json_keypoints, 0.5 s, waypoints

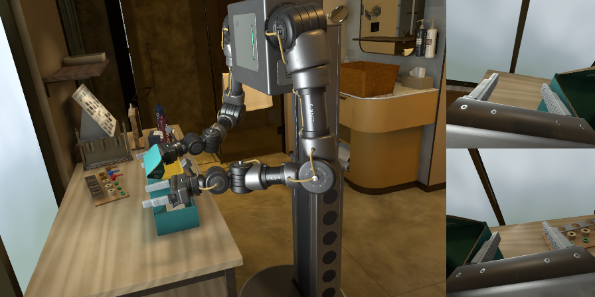R 520 -154 173, 98 16 -9, 16 -99 0, 88. L 518 149 173, 99 -13 -9, -13 -99 0, 89. Base. Camera 501 1094 641, -22 -91 -35, -96 26 -9
{"right": {"points": [402.1, -172.3, 183.8, 511.6, -100.2, 172.6, 528.6, -207.1, 173.1]}, "left": {"points": [399.5, 165.3, 184.4, 510.5, 95.3, 173.1, 525.2, 203.1, 173.2]}, "base": [0.0, 0.0, 0.000]}

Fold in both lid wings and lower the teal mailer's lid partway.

{"right": {"points": [361.8, -167.8, 177.6, 470.7, -94.9, 162.2, 488.0, -203.4, 162.2]}, "left": {"points": [364.3, 164.3, 179.1, 472.6, 90.6, 162.8, 490.5, 199.5, 162.9]}}
